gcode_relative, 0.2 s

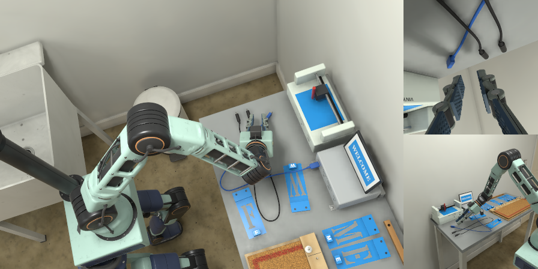R 556 155 72, 27 75 -61, -94 34 0, 25. Camera 420 -392 1301, -4 42 -91, 94 -30 -18

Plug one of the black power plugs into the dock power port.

G91 G1 X-8.3 Y22.7 Z-12.2 A0.0 B0.0 C7.9 S25.1
